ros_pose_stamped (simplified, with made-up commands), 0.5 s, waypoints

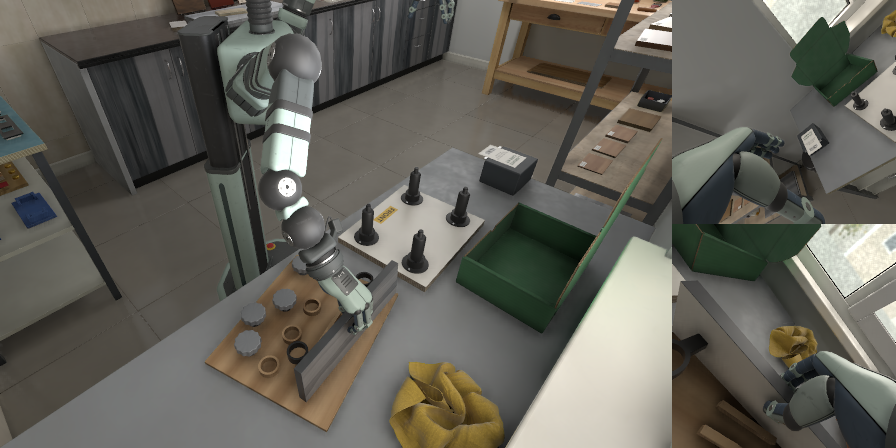R 347 -672 79, 0 1 -100, 85 -53 0, 13, tips 13 24 104, 17 49 105, 3 50 105, -11 49 103. L 491 42 423, 0 1 -100, -91 41 1, 81, tips 13 10 103, 18 -89 104, 3 -89 105, -11 -90 102. Base. Camera 357 -1107 669, -7 76 -65, 100 9 0
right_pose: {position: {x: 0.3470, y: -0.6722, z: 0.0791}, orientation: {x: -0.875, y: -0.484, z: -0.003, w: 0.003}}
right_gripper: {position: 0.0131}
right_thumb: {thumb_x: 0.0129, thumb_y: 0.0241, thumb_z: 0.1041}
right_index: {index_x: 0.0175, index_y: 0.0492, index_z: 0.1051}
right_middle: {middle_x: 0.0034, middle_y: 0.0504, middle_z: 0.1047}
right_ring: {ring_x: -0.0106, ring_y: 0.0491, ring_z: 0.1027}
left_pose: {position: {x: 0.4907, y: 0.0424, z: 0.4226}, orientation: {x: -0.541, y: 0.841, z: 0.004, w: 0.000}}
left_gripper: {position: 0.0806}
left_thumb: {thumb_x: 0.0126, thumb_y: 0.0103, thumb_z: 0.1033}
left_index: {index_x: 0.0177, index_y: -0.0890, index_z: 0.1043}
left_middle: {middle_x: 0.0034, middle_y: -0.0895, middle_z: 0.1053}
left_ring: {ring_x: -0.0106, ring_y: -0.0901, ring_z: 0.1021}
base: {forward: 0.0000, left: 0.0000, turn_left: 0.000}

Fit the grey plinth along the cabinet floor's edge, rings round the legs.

right_pose: {position: {x: 0.3475, y: -0.6717, z: 0.1066}, orientation: {x: -0.863, y: -0.505, z: -0.004, w: 0.003}}
right_gripper: {position: 0.0000}
right_thumb: {thumb_x: 0.0138, thumb_y: 0.0359, thumb_z: 0.1010}
right_index: {index_x: 0.0172, index_y: 0.0435, index_z: 0.1032}
right_middle: {middle_x: 0.0034, middle_y: 0.0484, middle_z: 0.1041}
right_ring: {ring_x: -0.0099, ring_y: 0.0461, ring_z: 0.1019}
left_pose: {position: {x: 0.4907, y: 0.0422, z: 0.4226}, orientation: {x: -0.541, y: 0.841, z: 0.004, w: 0.000}}
